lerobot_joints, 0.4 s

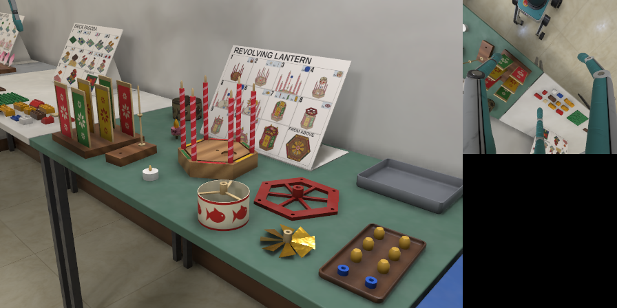R joints 114 -7 -82 100 111 -92 19, 369 245 344, 0 0 -100, 0 100 0, 175, tips 0 -96 200, 83 48 200, -83 48 200. Torso joints 327. Base. Camera -277 -891 448, 78 51 -36, 55 -84 1
{"j1.pos": 113.9, "j2.pos": -7.1, "j3.pos": -81.8, "j4.pos": 99.7, "j5.pos": 111.1, "j6.pos": -91.6, "j7.pos": 18.7, "grip.pos": 100, "thumb_x.pos": 0.0, "thumb_y.pos": -96.2, "thumb_z.pos": 199.6, "index_x.pos": 83.2, "index_y.pos": 48.0, "index_z.pos": 199.6, "middle_x.pos": -83.2, "middle_y.pos": 48.0, "middle_z.pos": 199.6, "t1.pos": 327.3, "forward.pos": 0.0, "left.pos": 0.0, "turn_left.pos": 0.0}

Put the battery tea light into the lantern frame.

{"j1.pos": 112.3, "j2.pos": -2.9, "j3.pos": -83.2, "j4.pos": 104.9, "j5.pos": 110.0, "j6.pos": -90.3, "j7.pos": 20.0, "grip.pos": 88, "thumb_x.pos": 0.0, "thumb_y.pos": -82.5, "thumb_z.pos": 199.7, "index_x.pos": 71.8, "index_y.pos": 41.1, "index_z.pos": 199.8, "middle_x.pos": -71.8, "middle_y.pos": 41.1, "middle_z.pos": 199.8, "t1.pos": 327.3, "forward.pos": 0.0, "left.pos": 0.1, "turn_left.pos": 0.0}
